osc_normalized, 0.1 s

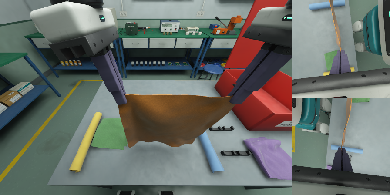R 322 -222 1132, -9 9 -99, 100 0 -9, 2. L 322 62 1132, -9 -18 -98, -100 2 9, 2. Base. Head 0 45. Camera 151 0 1303, 71 0 -71, 0 -100 0

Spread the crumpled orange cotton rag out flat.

[-0.031, -0.004, -0.031, 0.000, 0.009, 0.006, 1.00, -0.031, 0.002, -0.035, 0.004, 0.011, -0.005, 0.95, 0.000, 0.000, 0.000, 0.000, 0.000]
